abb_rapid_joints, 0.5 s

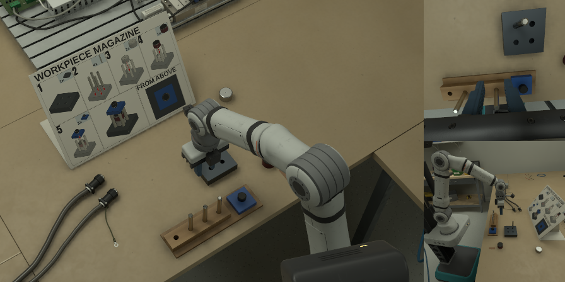R joints -13 14 109 0 56 5, 513 109 155, 1 0 -100, 14 -99 0, 30. Torso joints 384. Camera -321 535 1702, 49 -26 -84, -44 -90 2
MoveAbsJ [-13.4,14.4,109.4,0.2,55.8,5.5], vmax, fine, tool0;
g_MoveTo 29.9;
Set_torso [384.0];

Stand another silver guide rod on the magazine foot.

MoveAbsJ [-20.9,7.9,121.8,0.4,50.1,12.8], vmax, fine, tool0;
